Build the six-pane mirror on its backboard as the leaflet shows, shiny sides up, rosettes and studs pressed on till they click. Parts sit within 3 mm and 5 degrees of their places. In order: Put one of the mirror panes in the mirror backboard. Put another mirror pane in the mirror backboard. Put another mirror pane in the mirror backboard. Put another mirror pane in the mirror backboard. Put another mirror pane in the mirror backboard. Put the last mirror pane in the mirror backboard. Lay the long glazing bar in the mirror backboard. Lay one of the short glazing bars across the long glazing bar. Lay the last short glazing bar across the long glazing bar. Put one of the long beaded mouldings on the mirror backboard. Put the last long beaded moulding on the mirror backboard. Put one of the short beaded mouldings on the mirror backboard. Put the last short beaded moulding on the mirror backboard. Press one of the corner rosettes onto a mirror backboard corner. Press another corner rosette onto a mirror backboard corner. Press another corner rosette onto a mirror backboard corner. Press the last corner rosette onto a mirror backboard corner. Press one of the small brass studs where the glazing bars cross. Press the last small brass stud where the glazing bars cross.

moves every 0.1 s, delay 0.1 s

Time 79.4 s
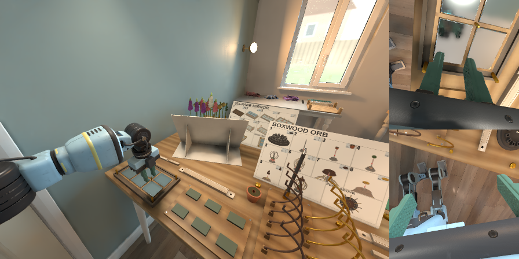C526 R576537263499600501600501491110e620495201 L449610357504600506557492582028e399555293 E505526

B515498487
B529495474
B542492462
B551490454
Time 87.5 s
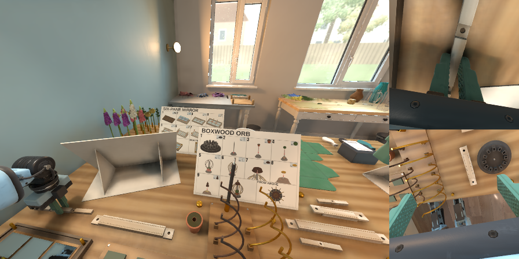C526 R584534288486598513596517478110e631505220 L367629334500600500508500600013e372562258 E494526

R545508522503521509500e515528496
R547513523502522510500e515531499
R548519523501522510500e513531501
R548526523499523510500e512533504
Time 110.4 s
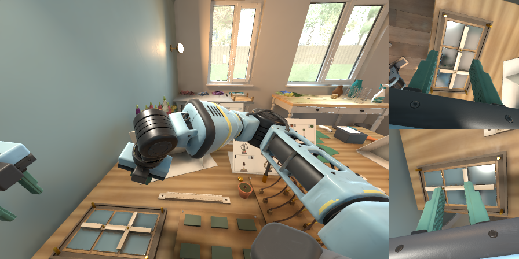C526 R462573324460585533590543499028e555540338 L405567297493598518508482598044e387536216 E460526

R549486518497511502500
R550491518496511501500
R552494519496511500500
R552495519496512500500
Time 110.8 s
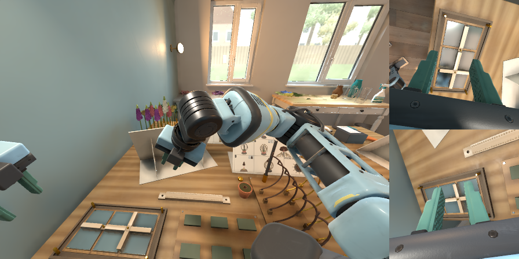C526 R480568331461585536587546485028e572541336 L405567297493598518508482598044e387536216 E460526

R551494518496512501500e548501481
R550493518496512501500
R551493518497512500500
R552494518497512500500
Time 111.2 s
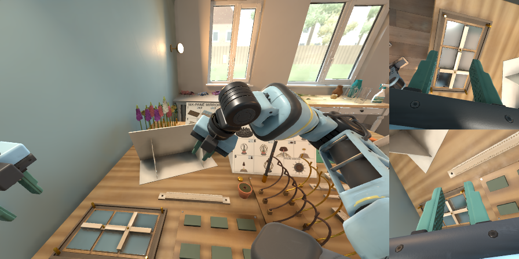C526 R503565339467586538582546467028e594543328 L405567297492598518508482598044e387536216 E460526

R552494516497511500500
R553496512497511500500
R554496509497511499500
R554497506498510499500
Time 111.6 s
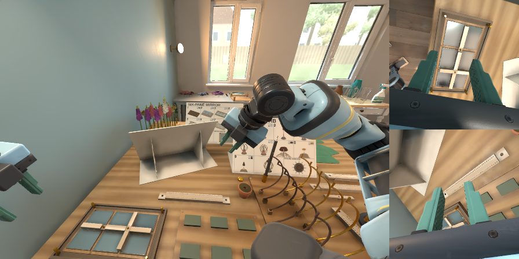C526 R530563346474588539574544449028e615546312 L405568297493598518508482598044e387536216 E460526

R554498503498509498500e529511467
R556499499498508498500e524513466
R555500495498507497500
R554501492498507497500
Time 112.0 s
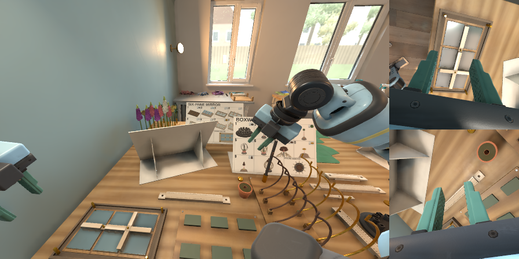C526 R551561347480590539568542440028e625550300 L405567297493598518508482598044e387536216 E460526

R553501491498507497500
R554502490498506496500e518499454
R554503489498506496500e518487445
R554501488499506496500e513487447
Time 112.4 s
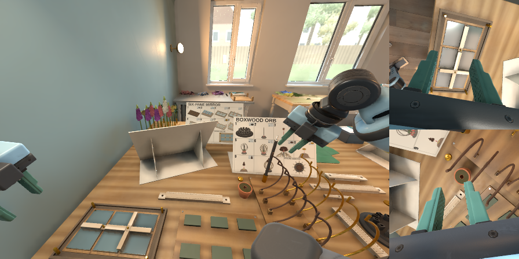C526 R578563342489592538563536431028e635551275 L405567297492598518508482598044e387536216 E460526

R553500489499506496500
R553501490499506497500
R554505491499506497500
R554508492498508498500e501507471
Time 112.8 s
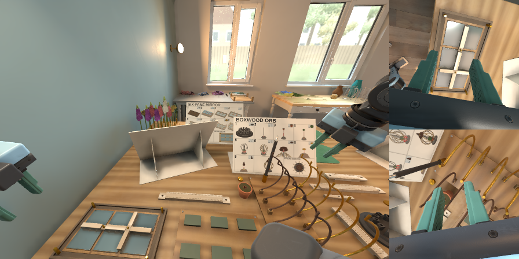C526 R599563338496593537559533426028e638550261 L405567297493598518508482598044e387536216 E460526

R551513494497509499500e499507481
R550519498495511500500 Le500497499
R547526501494513501500
R543532504494514502500
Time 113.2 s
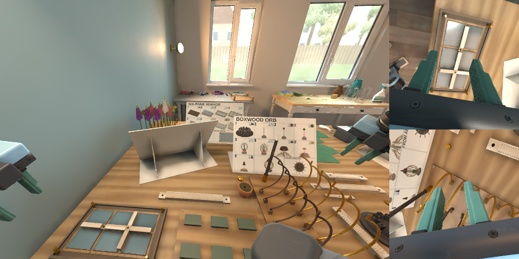C526 R623568335501594533548528417028e638552251 L405567297493598518508482598044e388535216 E460526

R538537507493514503500e500505506
R532540511492515504500e500505514
R529542513491516504500e501503520
R527542514491516503500e500503524
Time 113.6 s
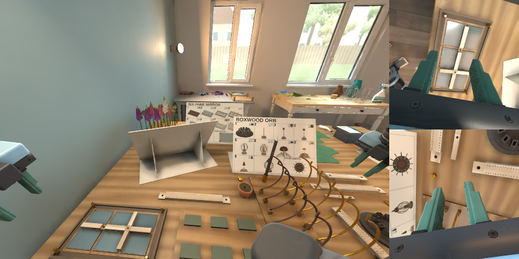C526 R642586338502598520525519405028e638553254 L405567297493598518508483598044e388534216 E460526

R525543514491516503500e499503527
R525544514491517503500e497506529
R522540513492515502500
R518536511494511501500
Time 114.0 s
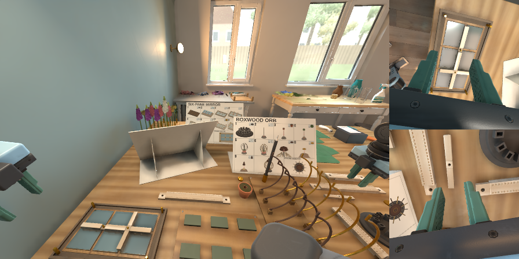C526 R652603343500600507503507400028e637555264 L405567297492598518508482598044e388535216 E460526

R512530507496508500500
R504524504
R500516502
hold
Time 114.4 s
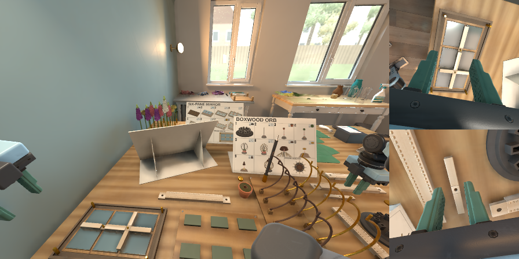C526 R658618346500600500490500400028e636557272 L405567297492598518508482598044e388535216 E460526

hold
hold
hold
R500510500
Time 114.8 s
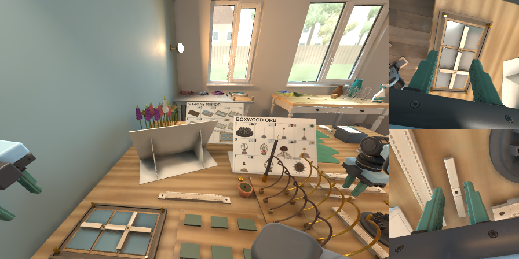C526 R658618346500600500490500400028e636557272 L405567297492598518508482598044e388535216 E460526

R500519501500501500500
R499519501
R499515500500501500500
R500513500e499507502
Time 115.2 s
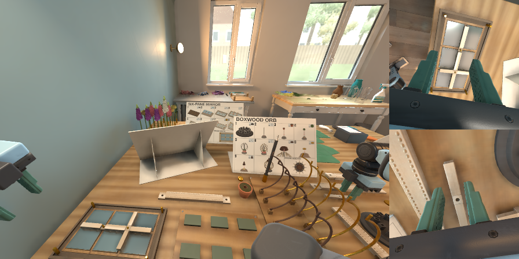C526 R657625346500600500489500401028e635559273 L405567297492598518508482598044e388535216 E460526

R500511500e499506502
R500507500e499504499
hold
hold
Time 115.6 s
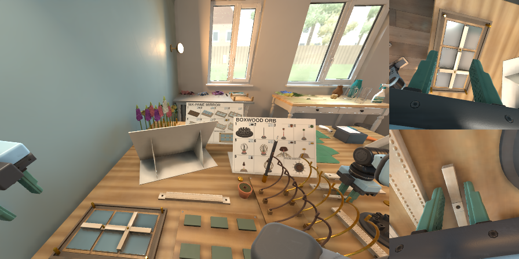C526 R657630346500600500489500401028e635562274 L405567297492598518508482598044e387535216 E460526

hold
hold
R500500500500500500472
hold
hold
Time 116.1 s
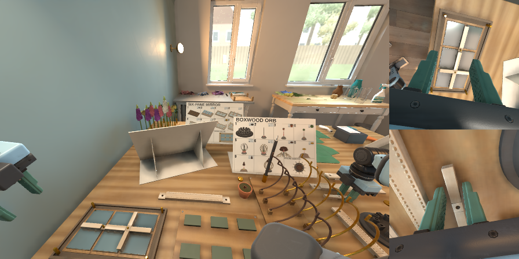C526 R657630346500600500489500401013e635562273 L405567297492598518508482598044e387535216 E460526

hold
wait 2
R500488500 L500487501503500502500
R500476501501499500500 L499474502507500503500
R499467502503496500500 L499464502510500504500
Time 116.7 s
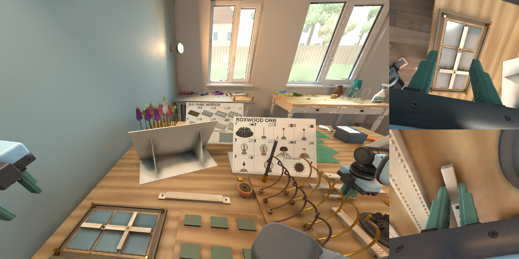C526 R657628346500600500489500401013e635561273 L405565297491598520508481598044e388534216 E460526

R499462504505494499500 L499461502510500505500
R498454508507491498500 L499466502508500504500
R497448510509488498500e502491491 L499477502506500502500
R496447510510487498500e502494492 L499490501503500501500e500495497
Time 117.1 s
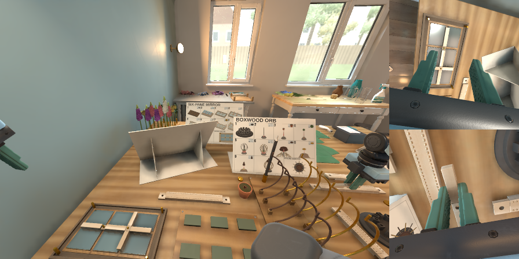C526 R657608349501600510501510400013e636556269 L404549298485593534510467594044e387527213 E460526

R496446510511487497500e501493494 Le500499499
R496446509511488496500
R493446509510488496500
R485448509509489497500
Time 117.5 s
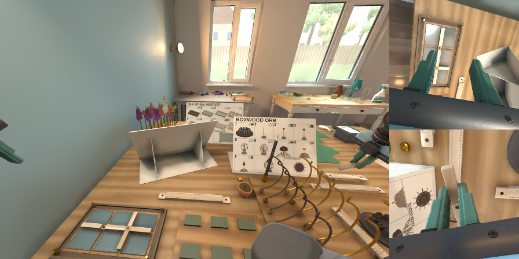C526 R655586352503597525518524405013e637553266 L404547298485592536510466593044e388526212 E460526

R477452508509490497500
R466461504507492498500e500497501
R457469501505495500500e500500501
R451481499503498502500e500500501
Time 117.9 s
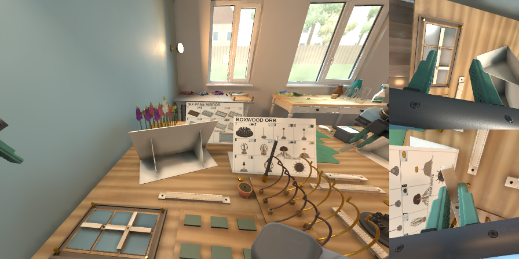C526 R645565355502593537533534412013e637549267 L404547299485592536510466593044e388526212 E460526

R446491497501499503500e499502504
R445497495500500503500e499502505
R445500495499502504500e499501508
R444502494499502505500e498501512
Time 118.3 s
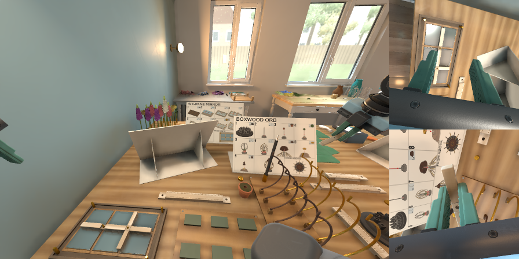C526 R623559354500592540534538414013e637549268 L404547298485592535510466593044e388526212 E460526

R445503494499502504500
R444502495499502504500
R444501495498501504500
R445501494498501505500e492497527
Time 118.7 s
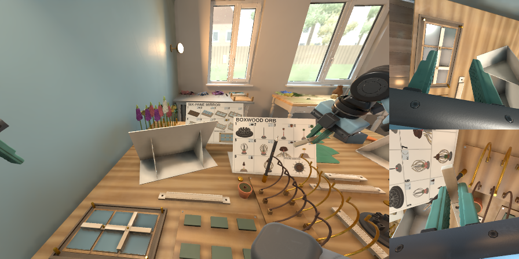C526 R598560352496592539529539412013e636549274 L404547299485592536510466593044e388527212 E460526

R445501494499502505500e490499530
R445501495499502504500e487497534
R445501495499502504500e483494537
R445501494499501504500e481497538
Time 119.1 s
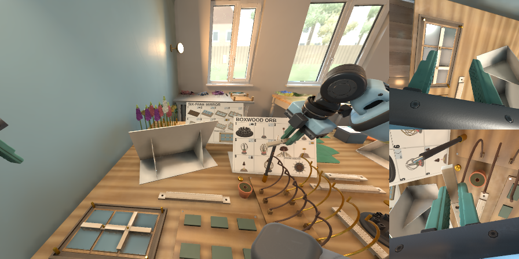C526 R570560349491592537523538411013e629546292 L404547298485592536510466593044e388526212 E460526

R445501493499500504500
R446501492498499504500 L500500500
R445501492498497504500
R445501490499495504500
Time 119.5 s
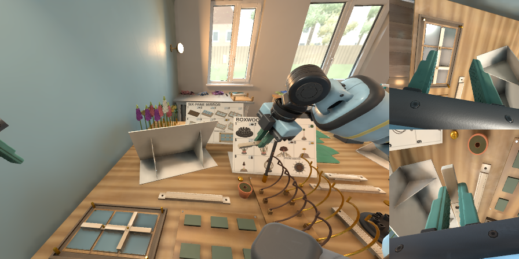C526 R549561347486592536521538410013e621546305 L404547298485592536510466593044e388526212 E460526

R446501489500494504500
R446501488499492504500
R445501487499490504500e460500531
R445500486500489504500e462498526
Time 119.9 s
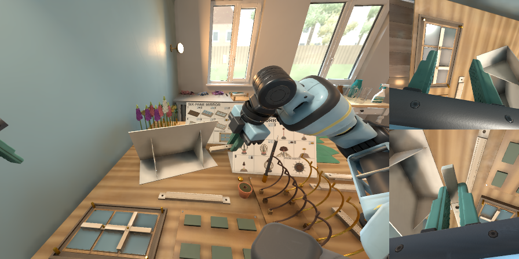C526 R521561341477592532529538412013e600546325 L404547298485592536510466593044e388526212 E460526

R445500484501487505500
R445500484501486505500
R446500484502487505500
R446500484502487505500
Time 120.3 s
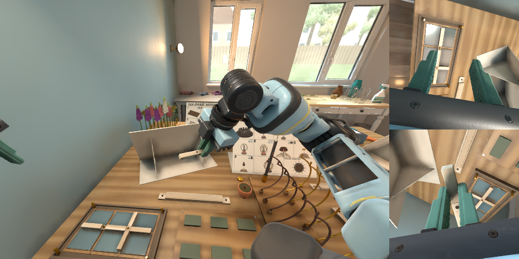C526 R500562335467590528541540418013e586546333 L404547299485592536510466593044e388527212 E460526

R446500483502486505500e457500511
R446500484503486505500e458499508
R445499484504487506500
R446500484504487506500
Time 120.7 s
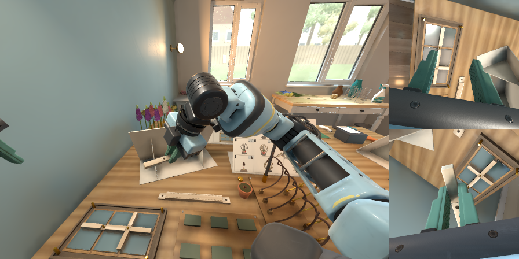C526 R472561327454586523555548432013e561547338 L404547299485592536510466593044e388527212 E460526

R446502484504487505500
R447506485504487503500
R448511487504486501500e459503496
R452519490504486498500e462503494
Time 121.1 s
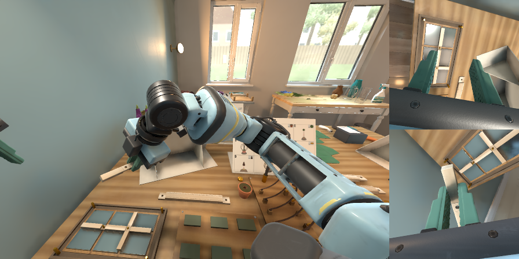C526 R448564320446582517565554447013e541549338 L404547299485592536510466593044e388527212 E460526

R457527493504486494500
R465534497503487489500
R474539501502489486500
R483541503501490485500
